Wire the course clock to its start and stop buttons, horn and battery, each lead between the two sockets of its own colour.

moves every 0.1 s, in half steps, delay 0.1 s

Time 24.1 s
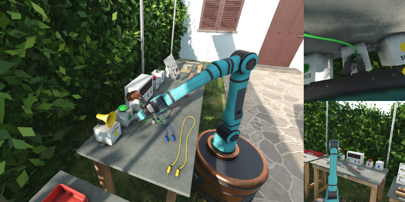C531 R470642432428564527465500406014

R506496501501500503500
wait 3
R504496502
R501496503500500500518
hold
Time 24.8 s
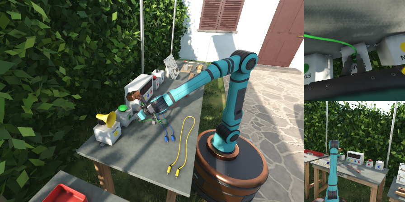C531 R470642432427563527465500406014

hold
hold
R503494499
R512478497
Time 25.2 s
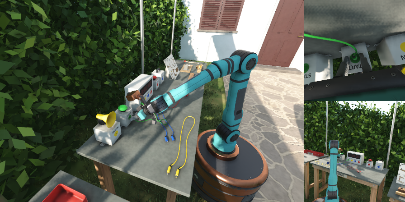C531 R470641432427563527465500406032

R526462492500498500500
R539448487500490500500
R546448482499478497500
R551454480499466497500
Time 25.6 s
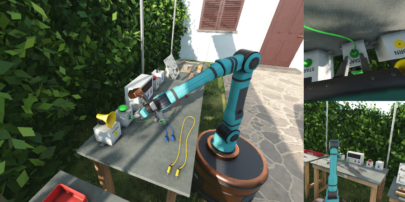C531 R475634429426563523470500405032

R553464480500458496500
R553474480500456496500
R551480480498454495500
R550488477497454497500
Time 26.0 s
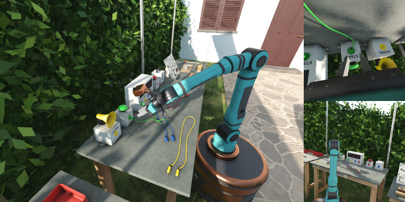C531 R484630426425566504495501400032

R549490479499454497500
R547494480499456497500
R544496481500456496500
R544496481500456496500
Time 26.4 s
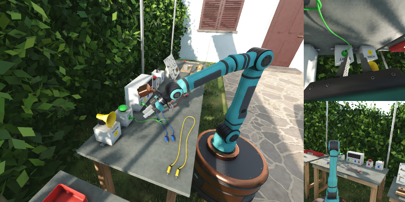C531 R492629422428567484522500402032

R544494481502454496500
R545496479502454496500
R544496481502454496500
R545496479500454496500
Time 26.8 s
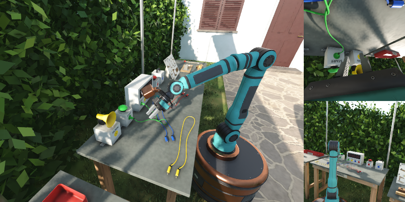C531 R499629419436569466547500412032

R544494481502454496500
R542496480501454498500
R542496480501454498500
R544498481502454496500
